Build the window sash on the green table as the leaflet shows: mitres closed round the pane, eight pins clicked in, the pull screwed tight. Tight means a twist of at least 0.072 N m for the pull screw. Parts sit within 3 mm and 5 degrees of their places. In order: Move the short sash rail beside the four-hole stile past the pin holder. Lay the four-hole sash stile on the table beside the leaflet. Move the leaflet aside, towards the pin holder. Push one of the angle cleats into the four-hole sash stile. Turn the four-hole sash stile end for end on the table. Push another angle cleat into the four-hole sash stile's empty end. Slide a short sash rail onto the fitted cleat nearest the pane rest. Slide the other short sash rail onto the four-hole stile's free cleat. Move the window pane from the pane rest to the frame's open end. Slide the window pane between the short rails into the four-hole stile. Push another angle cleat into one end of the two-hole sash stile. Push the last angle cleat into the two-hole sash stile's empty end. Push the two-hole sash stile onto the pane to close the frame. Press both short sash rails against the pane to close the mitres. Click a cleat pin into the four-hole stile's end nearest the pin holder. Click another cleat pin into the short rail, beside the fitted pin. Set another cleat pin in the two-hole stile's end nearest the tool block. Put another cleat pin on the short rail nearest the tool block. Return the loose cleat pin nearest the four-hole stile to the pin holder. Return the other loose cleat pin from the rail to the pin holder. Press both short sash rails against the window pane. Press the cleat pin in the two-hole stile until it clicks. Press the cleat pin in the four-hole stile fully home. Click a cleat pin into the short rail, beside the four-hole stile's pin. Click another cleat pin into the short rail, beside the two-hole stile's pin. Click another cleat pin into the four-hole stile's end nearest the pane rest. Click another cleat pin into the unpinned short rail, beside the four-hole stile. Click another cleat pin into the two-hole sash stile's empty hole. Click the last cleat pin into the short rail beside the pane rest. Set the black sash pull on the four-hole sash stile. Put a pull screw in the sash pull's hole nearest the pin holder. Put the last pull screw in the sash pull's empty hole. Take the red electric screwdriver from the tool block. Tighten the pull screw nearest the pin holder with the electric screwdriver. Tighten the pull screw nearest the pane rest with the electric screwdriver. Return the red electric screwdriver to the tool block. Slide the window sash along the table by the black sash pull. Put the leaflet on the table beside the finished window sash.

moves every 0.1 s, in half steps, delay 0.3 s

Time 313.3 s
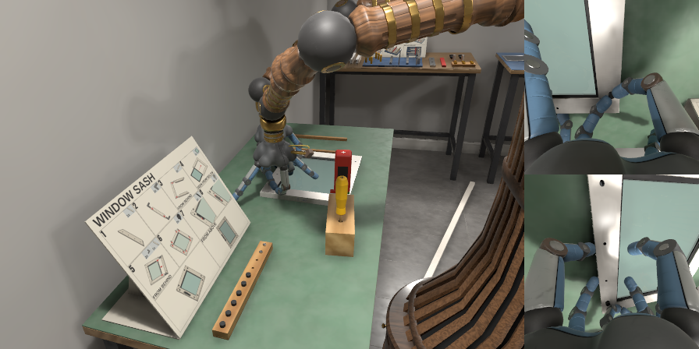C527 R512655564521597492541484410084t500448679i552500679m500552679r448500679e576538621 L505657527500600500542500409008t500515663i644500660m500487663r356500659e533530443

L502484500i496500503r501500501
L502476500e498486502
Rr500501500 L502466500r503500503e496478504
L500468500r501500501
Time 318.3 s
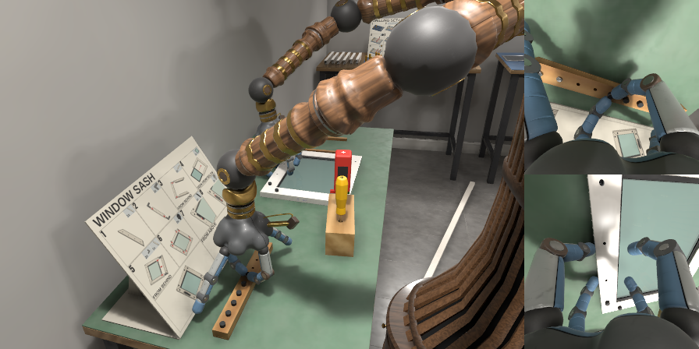C527 R512655564521597492541484410084t500448679i552500679m500552679r448500679e575538620 L485657428500600500573500432008t500513662i646500658m500486662r354500657e557525382

Rr500501500 L504498502i492500506m500503499r508500506
L504492502i492500506r508500506
L504480502t500499500i492500505r507500505
L502468502t500499500i492500505m500501499r507500505
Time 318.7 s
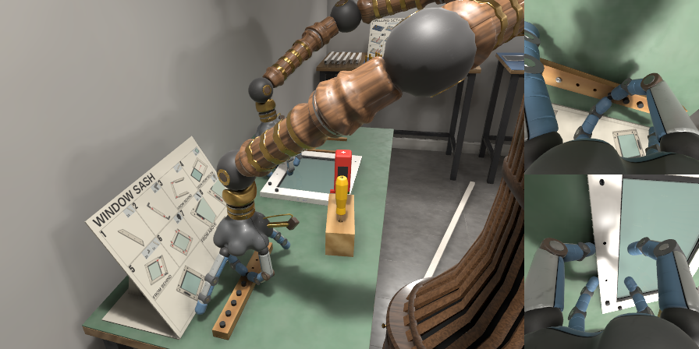C527 R512655564522597492541484410084t500448679i552500679m500552679r448500678e575538620 L485658428500600500573500432007t500513660i638500664m500486660r362500663e557525382

Rt500500501 L502454508i494500504m500501500r506500504
L501438520t500499500i499500501r503500502e492464504
L499432542i502500499r499500500e485460515
L494436570500502500500r498500499e474466532
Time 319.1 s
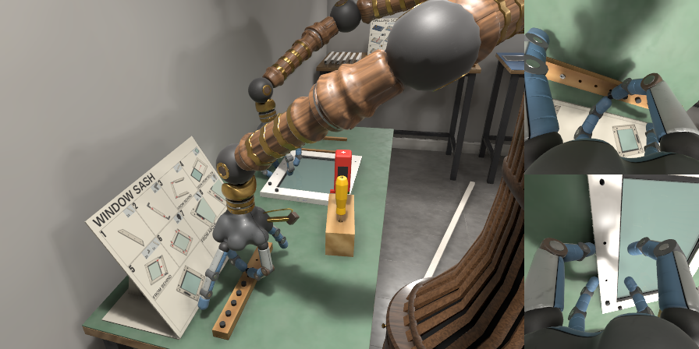C527 R512655564522597492541484410084t500448679i552500679m500552679r448500679e576538621 L485653428500600500573500432008t500514662i629500670m500486661r370500669e557523381

Rt500501499 L493438587t500498499i503500498m500502499r498500499e467474542
L494438589500504498500e465476546
Re496506492 L493440587r499500499e467478548
L491436585500502500500e467478550
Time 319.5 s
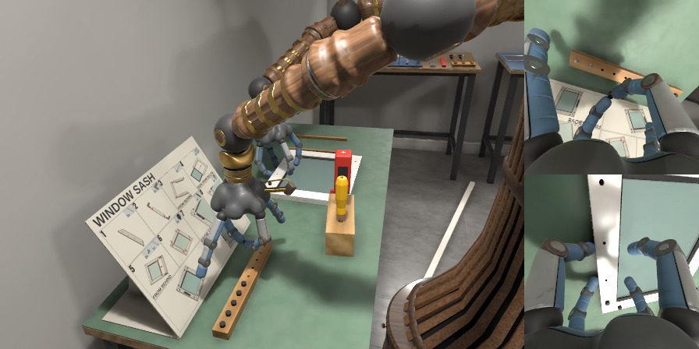C527 R512654564522597492541484410084t500448680i552500679m500552679r448500679e576538620 L484639440499600500573501431008t500514662i629500670m500486662r370500670e555514383

Re498508492 L500442588500502500500e469478550
Rr501500500 L504442590500504500500e471478552
L512450593e473486552
L522456593500502500500e473480556
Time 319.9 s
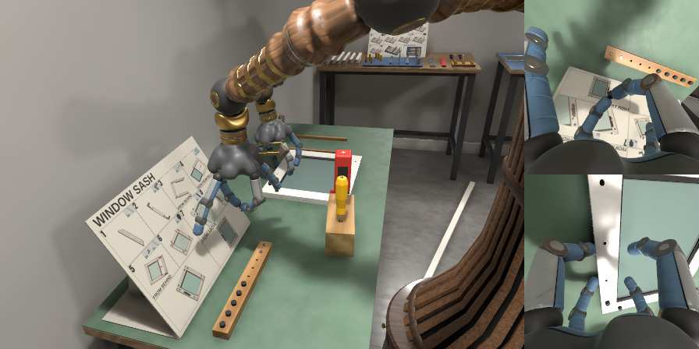C527 R512654564522597492541484410084t500448679i552500679m500552679r448500679e575538620 L482626459500600500571500430008t500513662i631500669m500486662r369500669e549507392

L536468592500502500500e477484552
L546474591500504500500e477492552
L558484589m500503498e479498549
L565494584502502500500i498500501m500504498r502500501e481502547
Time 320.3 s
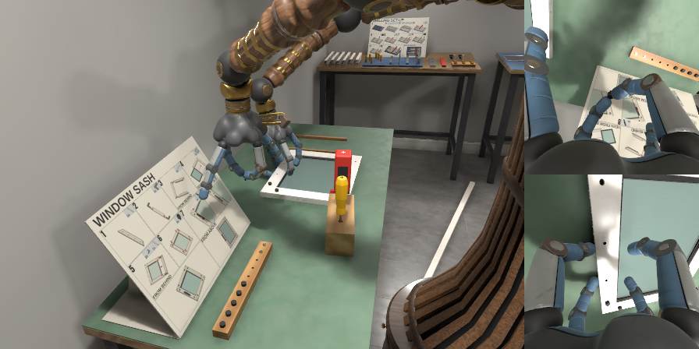C527 R512655564522597492541484410084t500448679i552500679m500552679r448500679e575538621 L486616479500600500570500429008t500513662i631500669m500486662r369500669e543500402

L571504578502502500500i496500503m500504497r504500503e483504545
L577510571500504500500t500498498i494500503m500504497r506500503e483510545
Rr501500501 L584520561t500497498i494500504r506500504e485514541
L587528551i495500503r505500503e486516539
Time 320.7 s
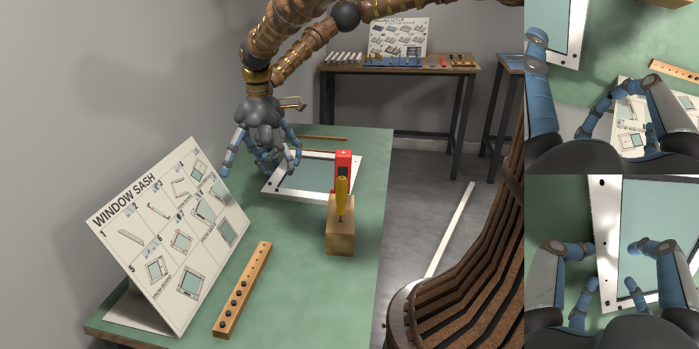C527 R512655564522597492541484410084t500448679i552500679m500552679r448500679e575538621 L498613498500600500569500427007t500513662i630500669m500486662r370500669e540497412

L589538539502504498500i497500502r503500502e488526533
Rr501500500 L590546528i497500501r503500501e490532527
Rr501500499 L591550518t500499499i499500500m500502499r501500500
L591552510500502500500i504500498r496500498
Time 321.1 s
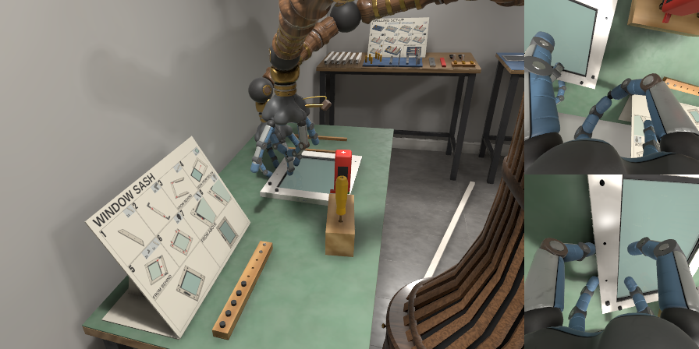C527 R512655564522597492541484410084t500448679i552500679m500552679r448500680e575538621 L516619511499600500567500426007t500513662i624500673m500487661r376500673e537498421

L589556506500504500500i507500496r493500496e493544520
L589556508i507500496r493500496e492544527
L589554508500502500500i505500497r495500497e494550526
L585554507500502500500e496554524
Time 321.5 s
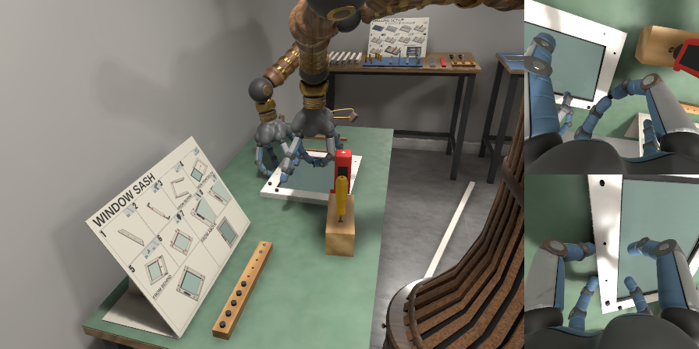C527 R512655564521597492541484410084t500448679i552500679m500552679r448500679e575538621 L536631515500600500566500424007t500513662i624500673m500486662r376500673e535505425

L568552506e498554524
Rr500501500 L542540503502502500500e499536520
L522526501e501522508
Le502512500
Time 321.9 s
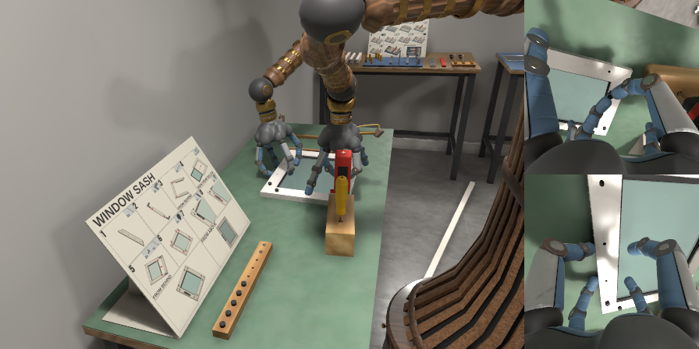C527 R512655564521597492541484410084t500448679i552500679m500552679r449500679e575538620 L555644517500600500564500423007t500513662i630500670m500486662r370500670e533515431

L502502498
Li501500499r499500499
hold
hold
